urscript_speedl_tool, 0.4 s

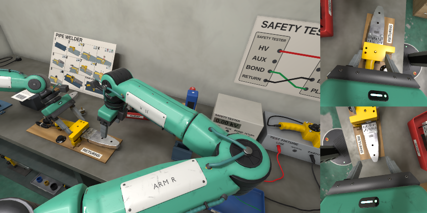R -155 473 472, -22 97 9, 37 0 93, 74. L -323 538 539, 56 80 -21, -37 1 -93, 67. Camera 599, 3 62 79, 100 -6 0

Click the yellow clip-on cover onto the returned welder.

speedl(in_tool([0.000, 0.000, 0.000, 0.00, 0.00, 0.00]), a=5) # right
rq_move(83) # right
speedl(in_tool([-0.009, 0.000, 0.012, 0.00, 0.00, 0.00]), a=5) # left
rq_move(122) # left
